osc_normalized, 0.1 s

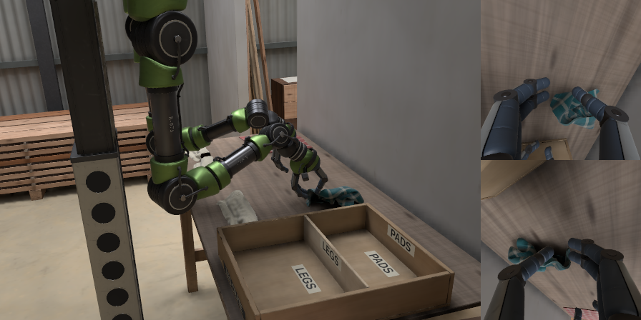R 503 -97 97, 26 16 -95, -93 32 -19, 22, tips 0 -20 145, 12 19 146, -12 19 146. L 508 89 119, 24 3 -97, 96 13 24, 34, tips 0 26 145, 12 -25 147, -12 -25 146. Base. Camera -19 -1272 685, 23 91 -35, 96 -26 -4

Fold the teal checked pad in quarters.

[0.002, 0.018, -0.030, 0.071, -0.006, -0.034, 0.65, 0.000, 0.000, 0.000, 0.000, 0.000, 0.000, 0.000, 0.000, 0.000, 0.000, 0.000, 0.000, 0.000, 0.000, 0.000, 0.47, 0.000, 0.000, 0.000, 0.000, 0.000, 0.000, 0.000, 0.000, 0.000, 0.000, 0.000, 0.000]
